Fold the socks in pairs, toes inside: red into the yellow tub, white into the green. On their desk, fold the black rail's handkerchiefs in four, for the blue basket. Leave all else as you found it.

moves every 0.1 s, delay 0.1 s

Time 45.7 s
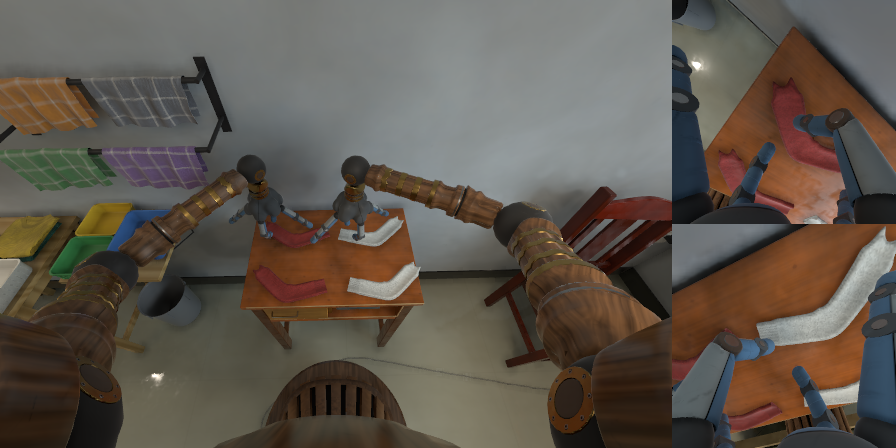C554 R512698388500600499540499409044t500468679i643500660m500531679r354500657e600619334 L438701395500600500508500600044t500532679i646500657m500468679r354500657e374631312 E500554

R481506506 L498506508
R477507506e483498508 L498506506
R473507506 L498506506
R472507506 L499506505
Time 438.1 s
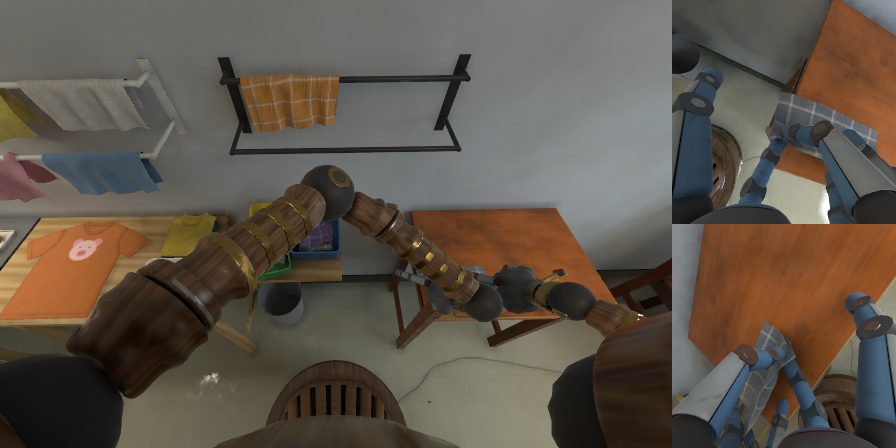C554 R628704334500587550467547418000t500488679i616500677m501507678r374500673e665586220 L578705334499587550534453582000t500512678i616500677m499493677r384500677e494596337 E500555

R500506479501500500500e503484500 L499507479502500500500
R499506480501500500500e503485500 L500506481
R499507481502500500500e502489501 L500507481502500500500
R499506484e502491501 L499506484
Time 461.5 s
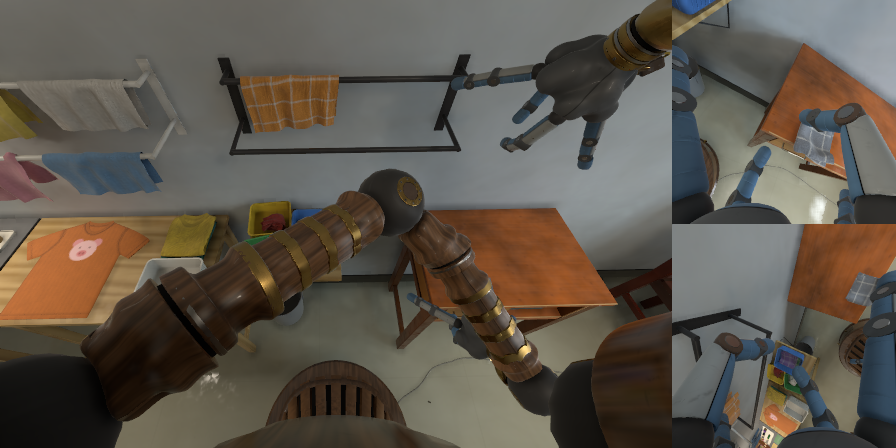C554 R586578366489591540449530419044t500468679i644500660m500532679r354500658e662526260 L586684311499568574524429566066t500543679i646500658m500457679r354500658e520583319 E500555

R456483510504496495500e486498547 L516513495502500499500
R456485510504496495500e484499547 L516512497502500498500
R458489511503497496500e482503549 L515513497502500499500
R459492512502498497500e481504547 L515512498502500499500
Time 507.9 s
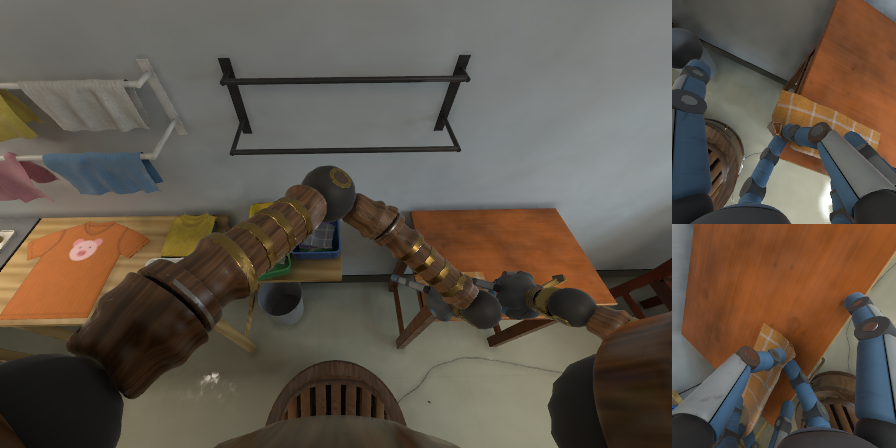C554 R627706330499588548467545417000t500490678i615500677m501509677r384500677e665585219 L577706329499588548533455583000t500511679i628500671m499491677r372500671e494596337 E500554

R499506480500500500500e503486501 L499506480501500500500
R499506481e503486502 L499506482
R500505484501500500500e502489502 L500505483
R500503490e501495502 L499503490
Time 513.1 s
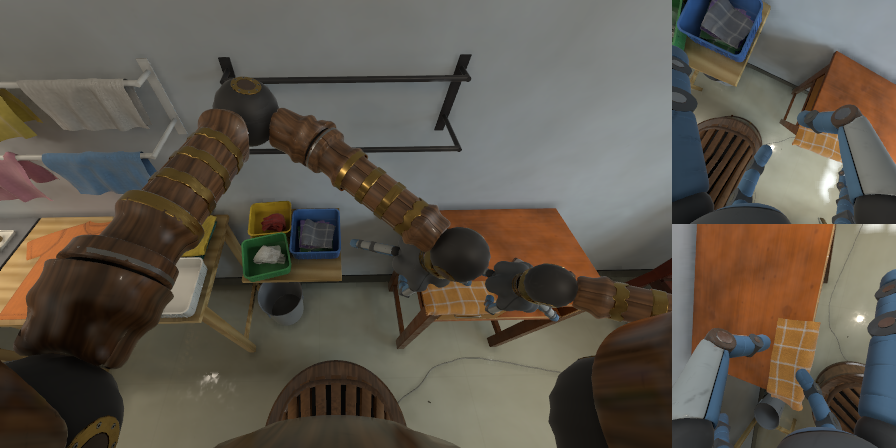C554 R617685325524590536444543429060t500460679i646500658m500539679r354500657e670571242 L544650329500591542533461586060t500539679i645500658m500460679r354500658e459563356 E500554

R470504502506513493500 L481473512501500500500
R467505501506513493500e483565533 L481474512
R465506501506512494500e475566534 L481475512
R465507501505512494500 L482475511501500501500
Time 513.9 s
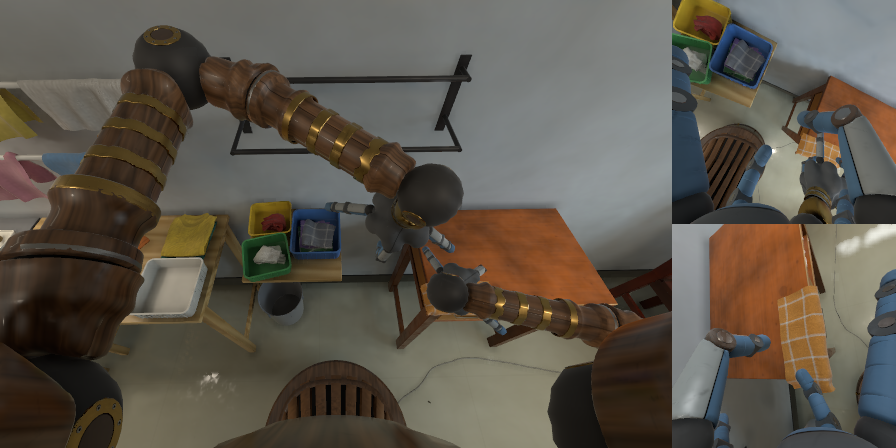C554 R592689327552578535432563462060t500460679i646500658m500539679r354500657e652621269 L529628340500590543534459585060t500539679i645500658m500460679r354500658e437547356 E500555

R492504499500502499500e490455577 L497494502
R496499501500503498500e483451577 L497495502
R496497502501504498500e480463560 L495495501
R494498502501504498500e485484534 L494494501501500500500
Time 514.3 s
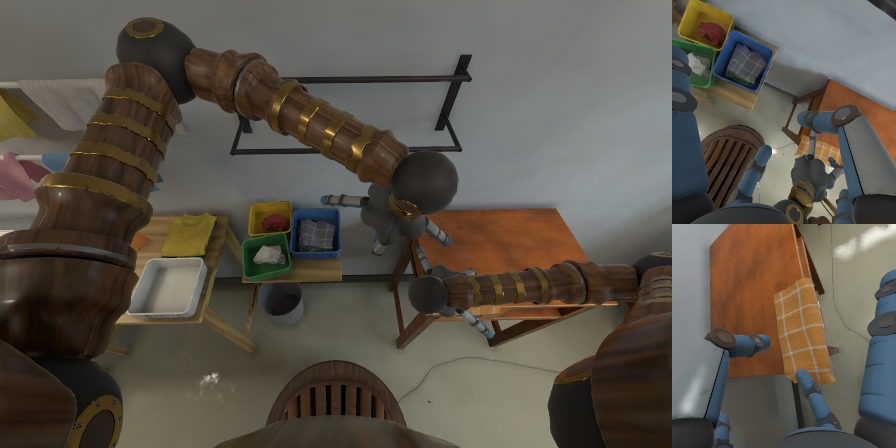C554 R587691327556575534433566466060t500460679i646500658m500539679r354500657e646607300 L527625342500590543534459585060t500539679i645500658m500460679r354500658e435545356 E500555

R494500500500503499500e489498516 L495494500
R494501499500502499500e491502511 L496494500
R492502500501503499500e486501515 L496493502
R488506500502505498500e471494534 L492489505
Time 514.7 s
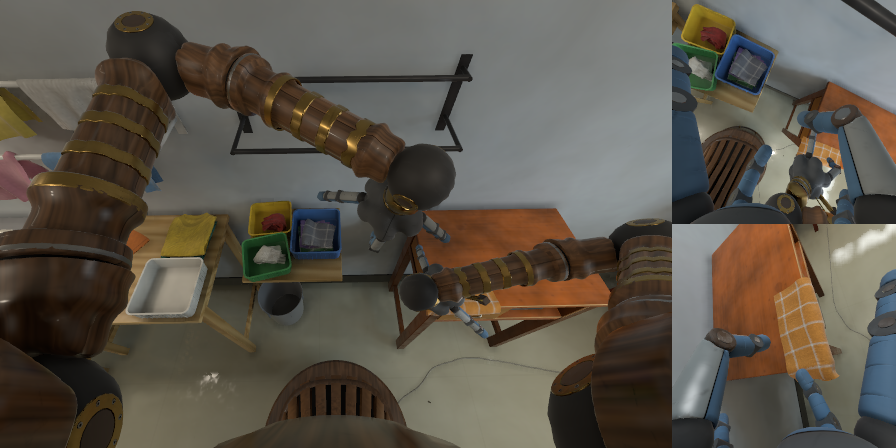C554 R585691327559573533433568470060t500460679i646500658m500539679r354500657e641604310 L526622342500590544534458584060t500539679i645500658m500460679r354500658e433543355 E500555

R484509501503507496500e459491547 L488485507501499500500
R480511502503508496500e453496544 L486483508
R479516502504509496500e452504535 L486481508501500500500
R480521502504510496500e454510527 L487480508502500500500
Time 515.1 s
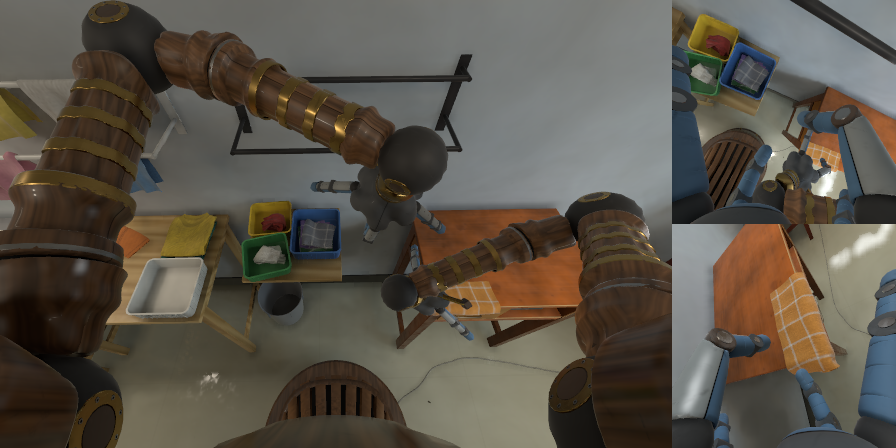C555 R579695328566569530434572480060t500460679i646500658m500539679r354500657e625602326 L522616346500589545533458584060t500539679i645500658m500460679r354500658e427539354 E500555

R481524502504510496500e457515520 L488480508
R481524503504509496500e461517514 L488481508
R482524502503508496500e462513513 L488482508501500500500
R486519501502506497500e468506512 L490486506
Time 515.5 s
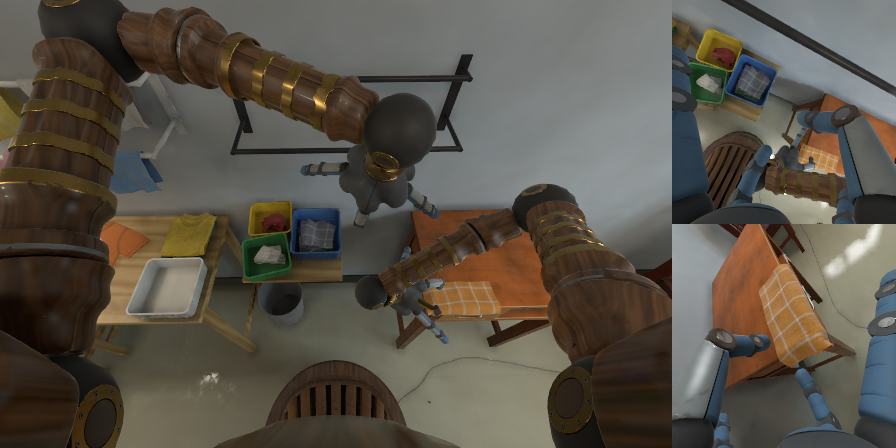C555 R572705329574562524437577495060t500460679i646500658m500539679r354500657e606609336 L517608350500589546533457584060t500539679i645500658m500460679r354500658e420535352 E500555

R493509500501503499500e484500507 L494493502501500500500
hold
hold
hold
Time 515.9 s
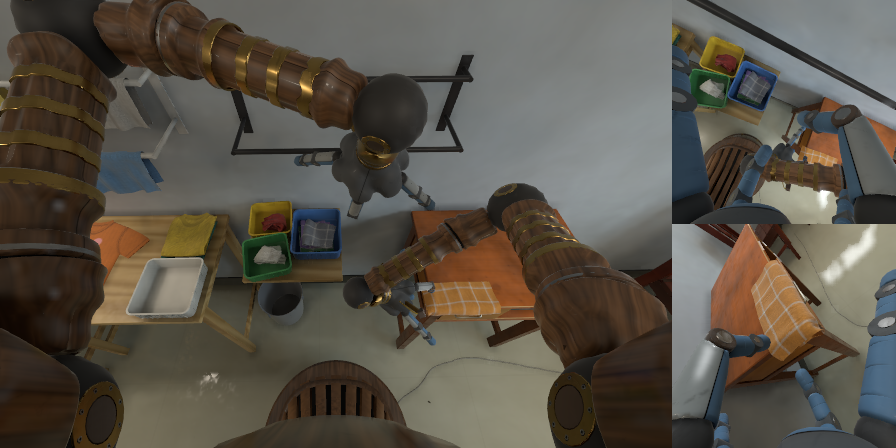C555 R569710330578560521439579500060t500460679i646500658m500539679r354500657e597611339 L514605352500588547533455583060t500539679i645500658m500460679r354500658e417533350 E500554

L500499499
R499500499
R502505498e495496504
R506510496e491491508
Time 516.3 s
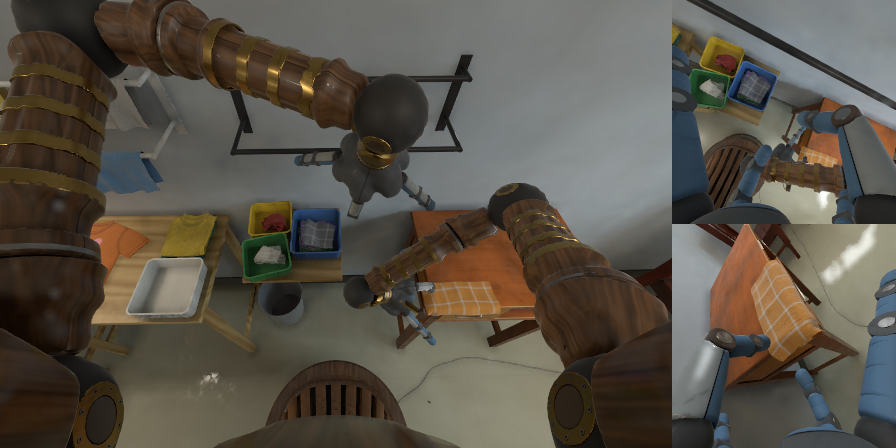C555 R569710330577560521439579500060t500460679i646500658m500539679r354500657e597611339 L514604352500588547533455583060t500539679i645500658m500460679r354500658e416533350 E500554

R510512495e495494505
R513511495500500501500
R515508497
R516504498
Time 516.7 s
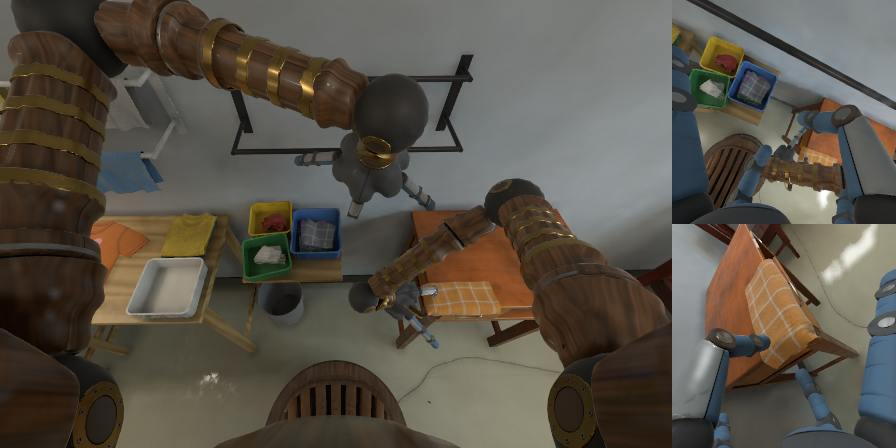C555 R573715328577560521438579500060t500460679i646500658m500539679r354500657e596609340 L514604352500588547533455583060t500539679i645500658m500460679r354500658e417533350 E500555

R516502499
R515501500
R509500500
hold
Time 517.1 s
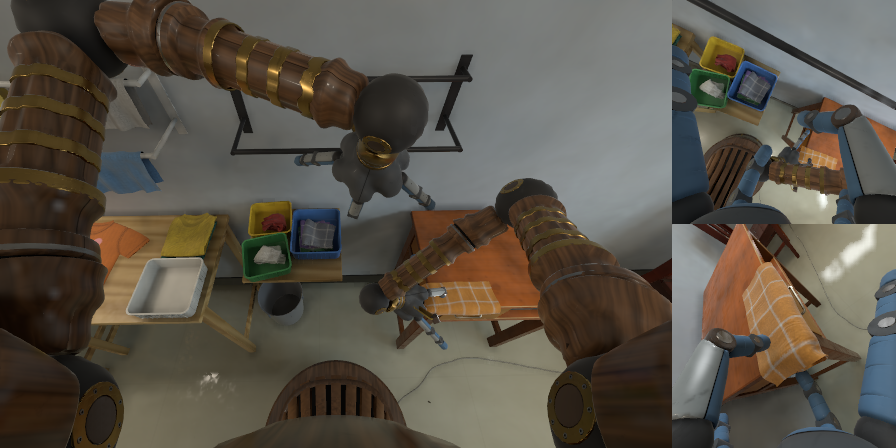C555 R580717328577561521438579500060t500460679i646500658m500539679r354500657e600607339 L514604352500588547533455583060t500539679i645500658m500460679r354500658e416533350 E500555

hold
hold
hold
R498498498500499499500t500505500m500495500
hold
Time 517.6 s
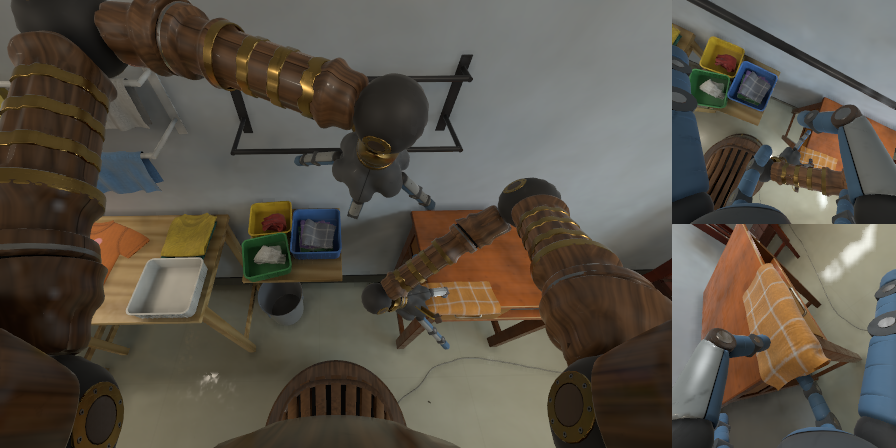C555 R581717328577560521438579500060t500460679i646500658m500539679r354500657e601607339 L514604352500588547533455583060t500539679i645500658m500460679r354500658e416533350 E500554

R497498498t500505500m500495500
R497497499t500505500m500495500
R496497499t500505500m500495500
R497497499t500505500m500495500
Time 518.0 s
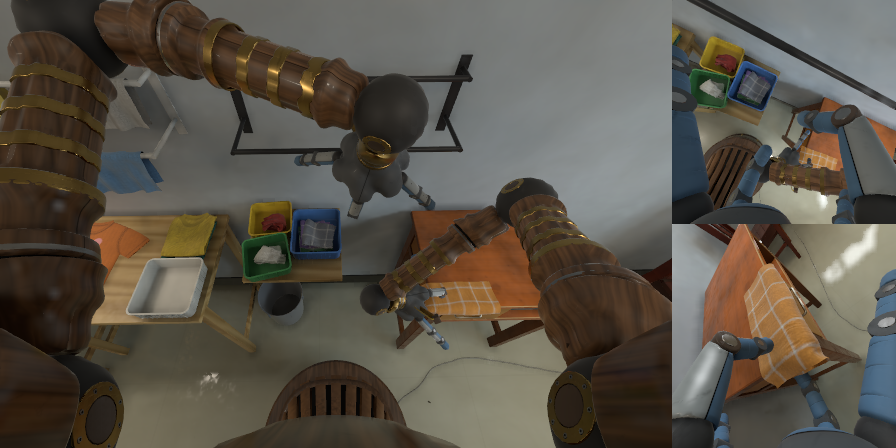C555 R579716328577560522439579499047t500467679i646500658m500533679r354500657e600607339 L514604352500588547533455583060t500539679i645500658m500460679r354500658e416533350 E500554

R497498499t500505500m500495500
R497498499t500505500m500495500
R497498499t500505500m500495500
R498497499t500505500m500495500
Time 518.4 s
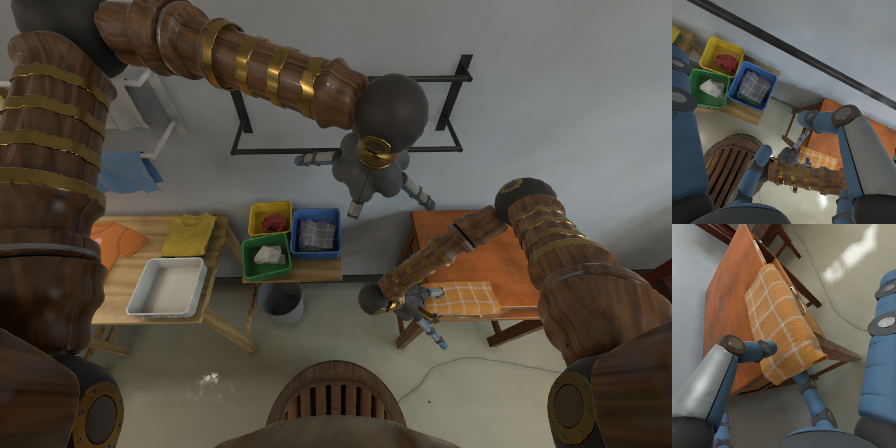C555 R578715328577560522439579499035t500474679i646500658m500527679r354500657e599607339 L514604352500588547533455583060t500539679i645500658m500460679r354500658e416533350 E500554

R498497499t500505500m500495500
R498498499t500505500m500494500
R498498499t500505500m500494500
R498498499t500505500m500494500
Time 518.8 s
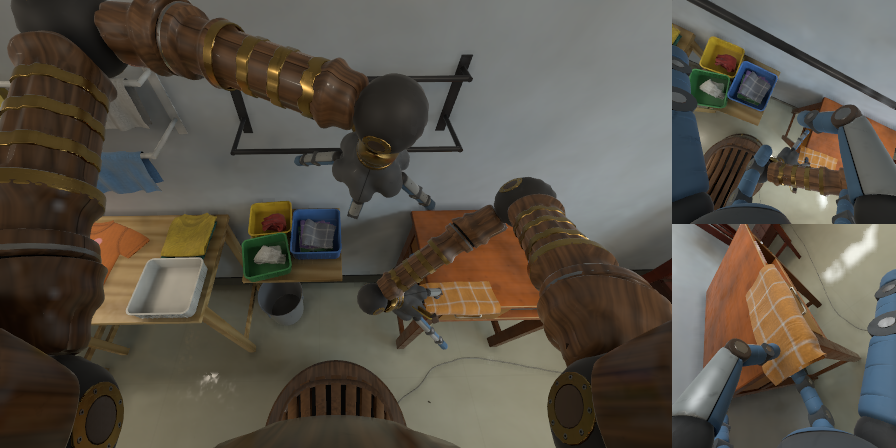C555 R578715328577560522439579499022t500480679i646500658m500522679r354500657e599607340 L514604352500588547533455583060t500539679i645500658m500460679r354500658e416533350 E500554

R498498499t500505500m500494499
R498498499t500505500m500494499
Rt500505500m500494500
R499498499t500505500m500495500
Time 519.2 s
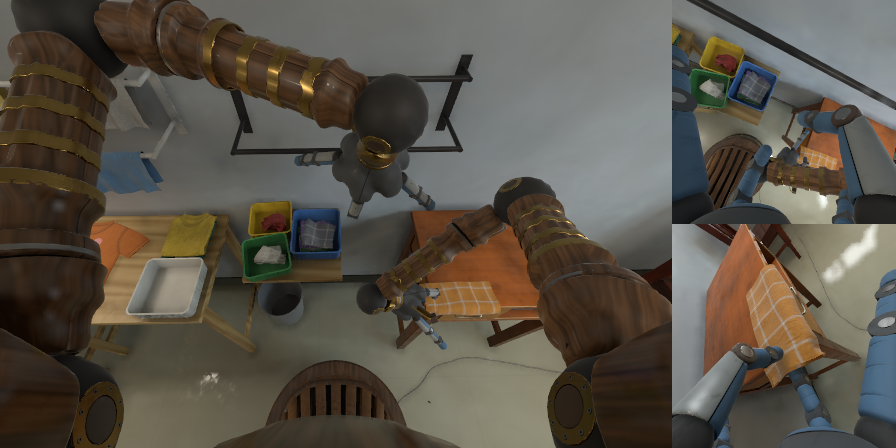C555 R577714327577560522439579499009t500486679i646500658m500515679r354500657e599607340 L514604352500588547533455583060t500539679i645500658m500460679r354500658e416533350 E500554

Rt500505500m500495500
Rt500505500m500494500
R499499500t500505500m500494500
R498499500t500507500m500492501
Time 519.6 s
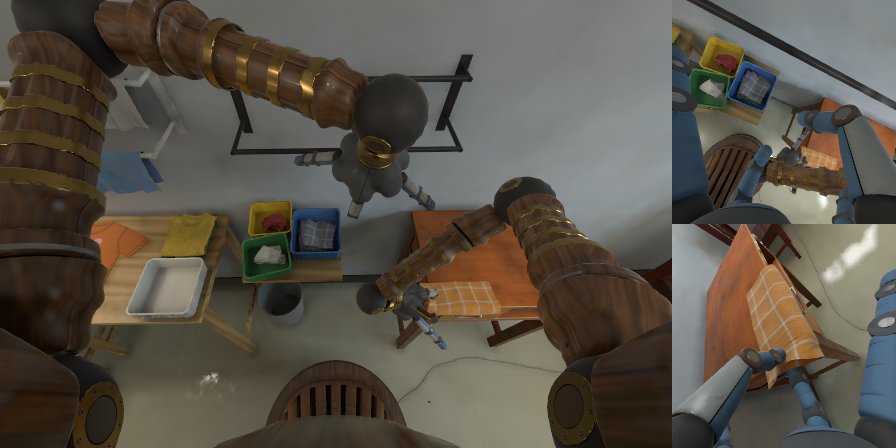C555 R577714327577560522439579499001t500490680i646500658m500510680r354500657e599607340 L514604352500588547533455583060t500539679i645500658m500460679r354500658e416533350 E500554

R499498499t500509499m500491499
Rt500508496i499500500m500489496r501500501
Rt500511493i496500503m500481491r505500504
Rt500515491i493500506m500478489r508500506
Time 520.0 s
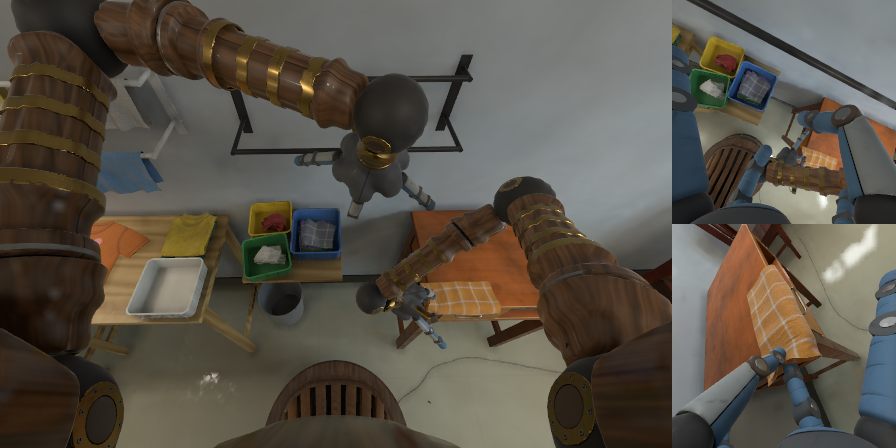C555 R577713327577560522439579499000t500490683i645500659m500509683r355500658e599607340 L514604352500588547533455583060t500539679i645500658m500460679r354500658e416533350 E500554

Ri492500506r508500506
Ri492500506r508500506
R500498499500500501500i492500506r508500506
R501493499500500505500i492500505r508500505
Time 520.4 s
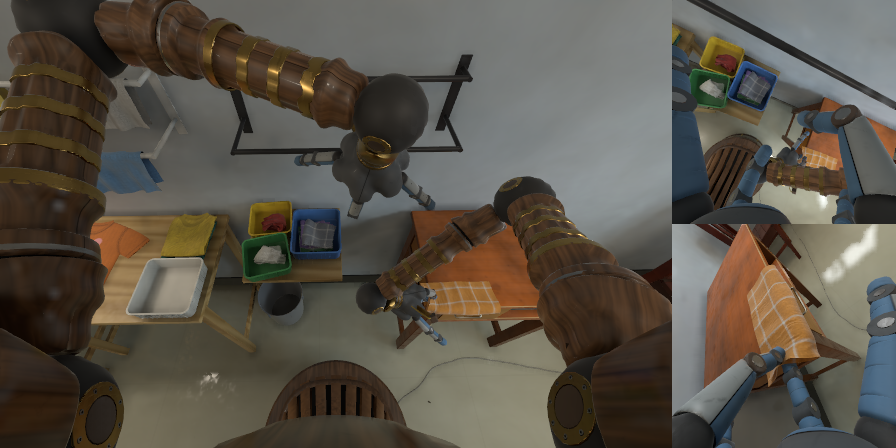C555 R577713327577560522439579499000t500489683i636500665m500508683r364500665e599607340 L514604352500588547533455583060t500539679i645500658m500460679r354500658e416533350 E500554

R502487499500500510500i492500505r508500505
R504485499500501512500i492500505r508500505
R506485499500501512500i492500505r507500504
R508486500499500512500i491500505r507500504e533468492
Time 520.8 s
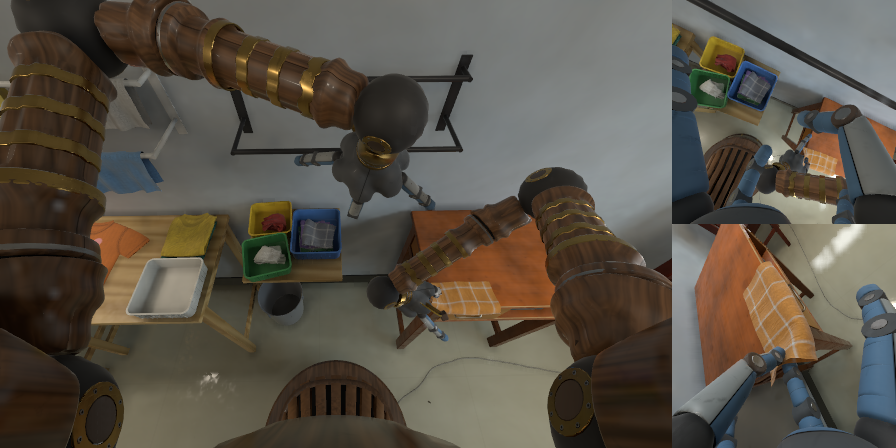C555 R578709327568571521428569500000t500489683i627500672m500508683r374500671e608599339 L514604352500588547533455583060t500539679i645500658m500460679r354500658e416533350 E500554

R510486501500500512500i492500504r507500504
R511486500500500512500i494500503r506500503
R512487499499500512500i496500502r506500503
R514488499500500512500e545475469
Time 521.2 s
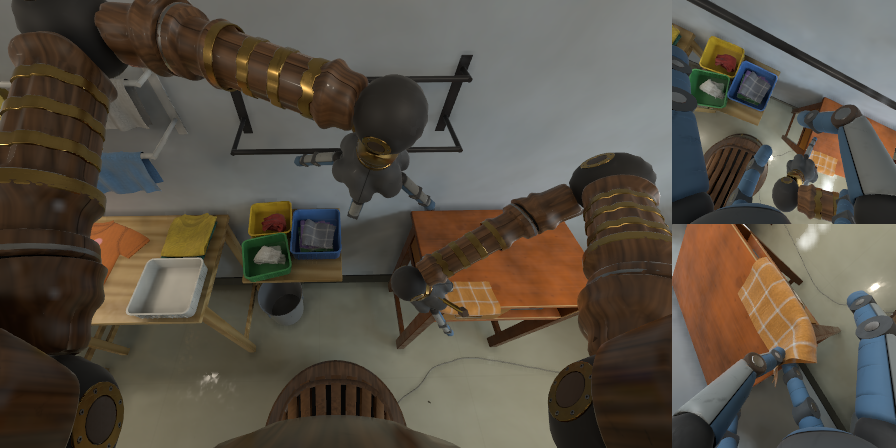C555 R582704328553582521416555499000t500489683i618500676m500508683r381500675e623586333 L514605352500588547533455583060t500539679i645500658m500460679r354500658e416533350 E500554

R515489500500500512500e551483457
R516489500500500512500i499500500e553484449
R517490500500500512500e550485444
R519491500500500512500e544487440
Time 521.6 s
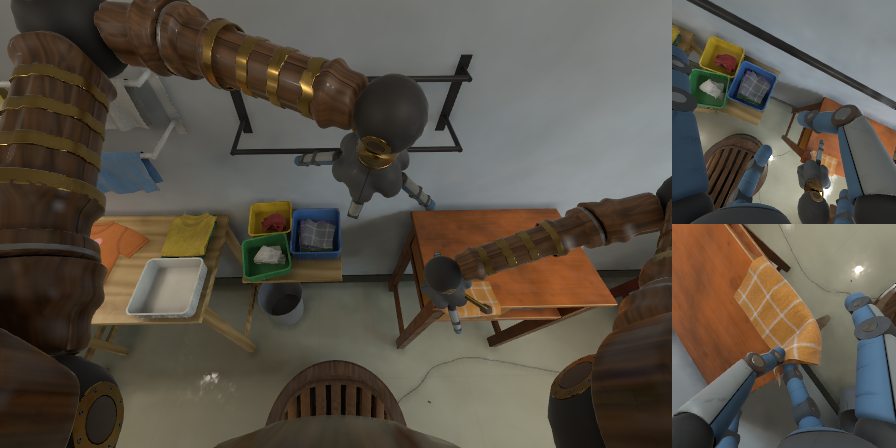C555 R588699328538590521408539499000t500489683i616500677m500508683r384500677e644577316 L514605352500588547533455583060t500539679i645500658m500460679r354500658e416533350 E500554

R519492500500500512500e540486438
R520493500500500512500e535487436
R520494501501500512500e529490436
R521496501501500512500e521484446
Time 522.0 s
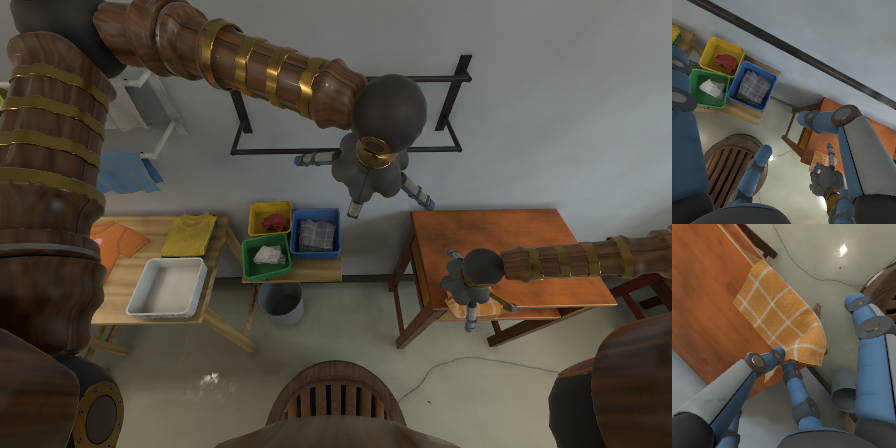C554 R596696328521596520402522499000t500489683i615500677m500508683r384500677e661571289 L514605352500588547533455583060t500539679i645500658m500460679r354500658e415533351 E500554

R521497500500500512500e515477457
R521497500500500513500e512480455
R521498500500500513500e509488456
R521500500500500512500e506484468
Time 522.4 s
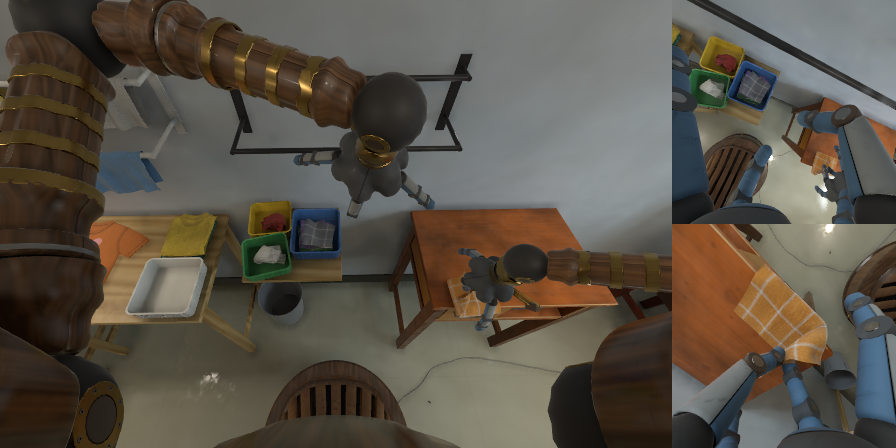C554 R605695329503598520400503499000t500489683i615500677m500508683r384500677e668563268 L514604352500588547533456583060t500539679i645500658m500460679r354500658e415533350 E500555

R521501500500500512500e502481481
R520502500500500512500e499478493
R519502501500500512500e499481496
R517504500500500512500e500489495
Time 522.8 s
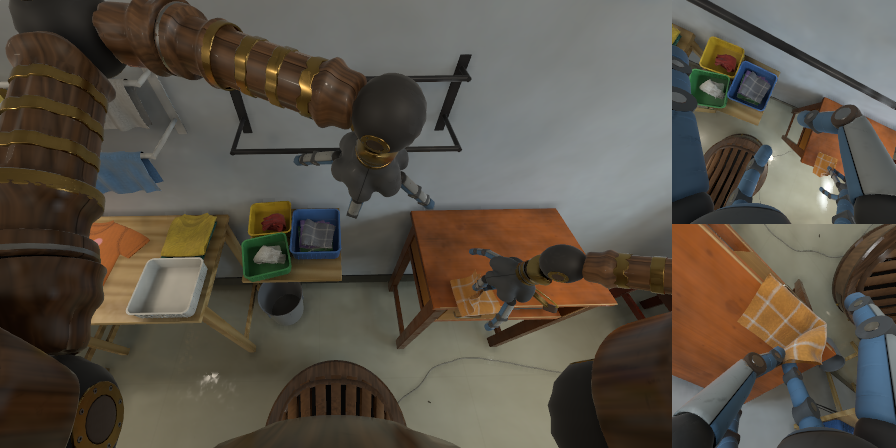C554 R613696329486597520401485499000t500489683i615500677m500508683r384500677e669555257 L514604352500588547533455583060t500539679i645500658m500460679r354500658e415533351 E500554

R516504500500500511500e501497493
R517505500500500510500e502510487
R515506499500500511500e503525477
R513507499500500511500e503537469
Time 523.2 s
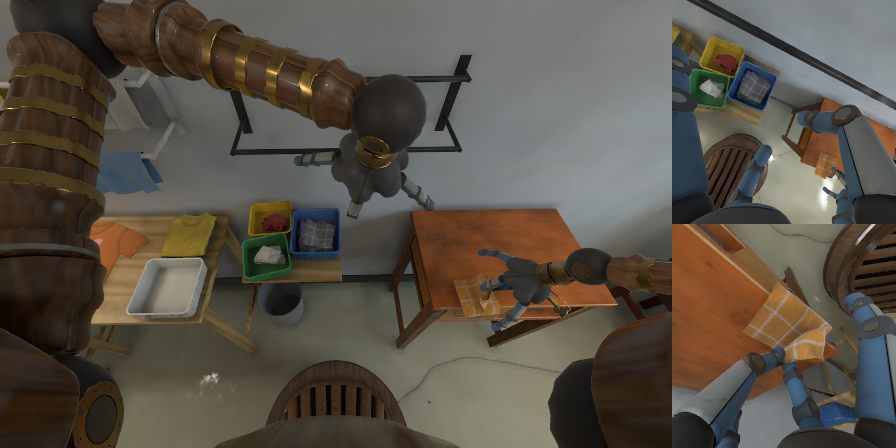C554 R621699330470593520405469499000t500489683i615500677m500508683r384500677e670554253 L514605352500588547533455583060t500539679i645500658m500460679r354500658e415533351 E500554

R512507500500500512500e501545466
R511509499500500512500e498548471
R510509499501500512500e496543478
R508510500501500512500e495538486
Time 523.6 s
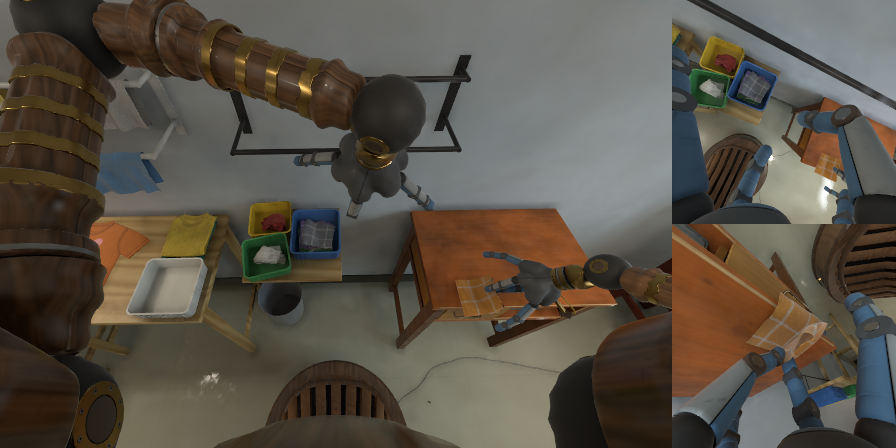C554 R626703330453586520412452500000t500489683i615500677m500508683r384500677e670572239 L514605352500588547533455583060t500539679i645500658m500460679r354500658e415533351 E500555

R506511500500500512500e494538492
R505511500500500512500e493538495
R504511499500500511500
R502507499500500508500
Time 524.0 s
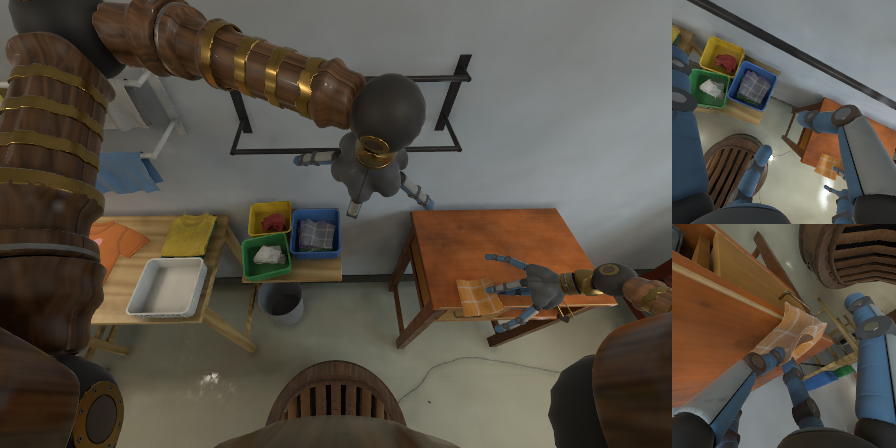C554 R628707330438576520422437499000t500489683i615500677m500508683r384500677e667587234 L514604352500588547533455583060t500539679i645500658m500460679r354500658e415533351 E500555

R500503499
hold
hold
hold
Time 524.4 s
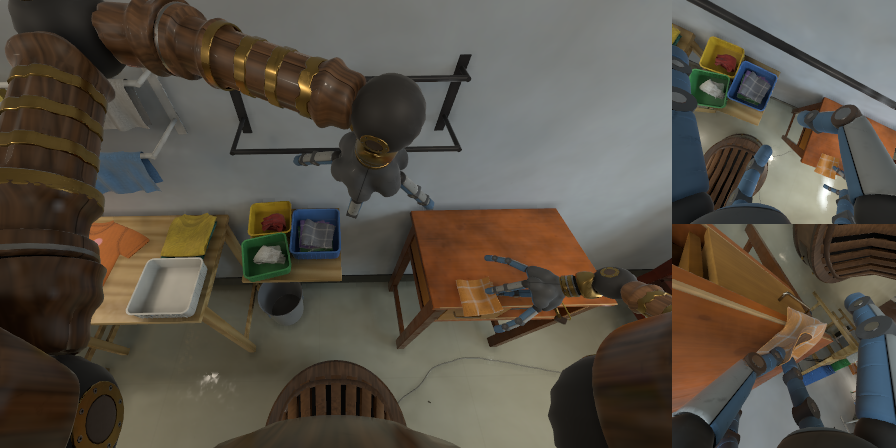C554 R628709330434573520426433499000t500489683i615500677m500508683r384500677e666594233 L514604352500588547533455583060t500539679i645500658m500460679r354500658e415533351 E500554

R501498499500500500500t500513493i504500498m500484492r496500498
R502498499t500502495i515500492m500497496r485500492
R502498499t500496495i526500485m500511498r474500485
R502497499t500488497i521500487m500510495r479500487
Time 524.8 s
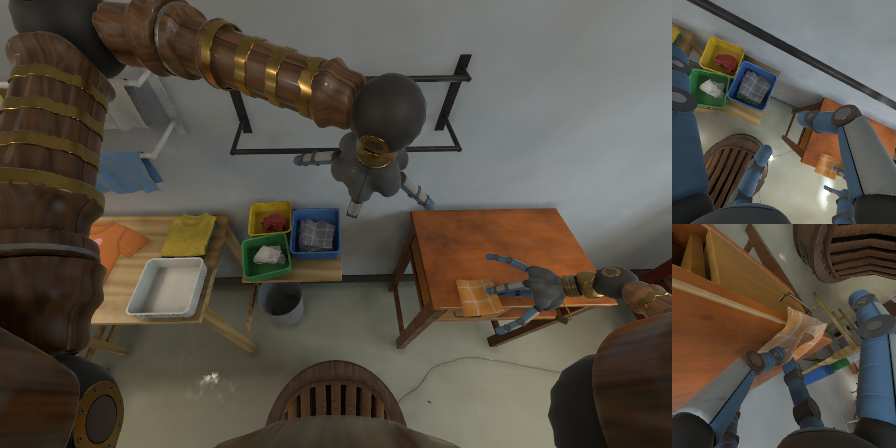C554 R629708330434573520426433499000t500488681i624500673m500508683r376500673e666594233 L514604352500588547533455583060t500539679i645500658m500460679r354500658e415533351 E500554

R501497499t500486499i516500488m500520497r484500488
R500497499t500490500i505500495m500513499r495500495
R500497499t500497500i508500493m500507501
R501497499i505500496r495500496
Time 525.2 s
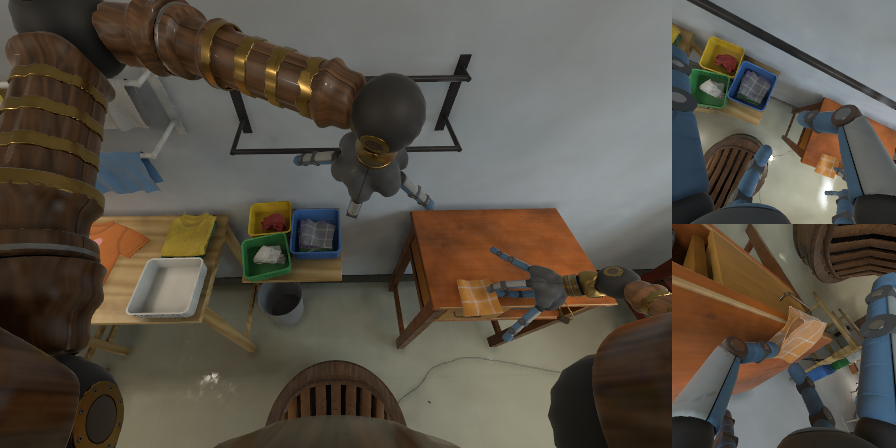C554 R630708330434573520426433499029t500475679i641500662m500524678r359500662e666593233 L514604352500588547533455583060t500539679i645500658m500460679r354500658e415533351 E500554

R501498499r495500496
R502498499i502500498r492500493
R504498499r496500496
R506498499
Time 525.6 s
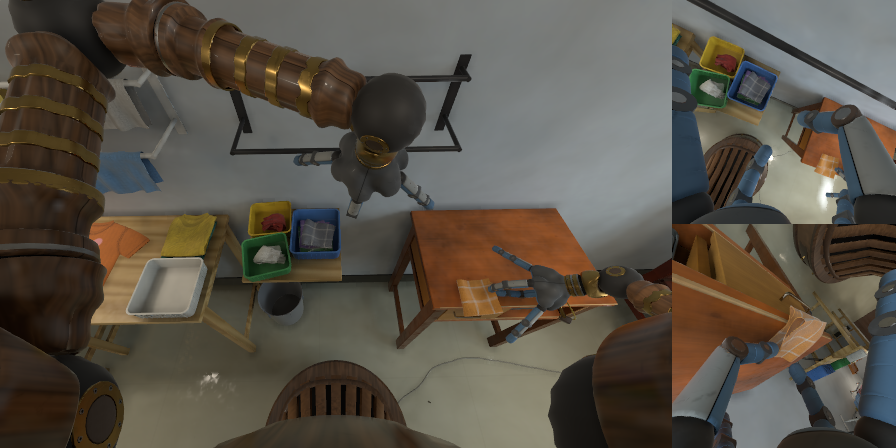C554 R631707330434573520426433499029t500476679i645500658m500524679r354500658e666593233 L514604352500588547533455583060t500539679i645500658m500460679r354500658e415533351 E500554

R508497499
R510497499e501499506
R513497500
R515495500
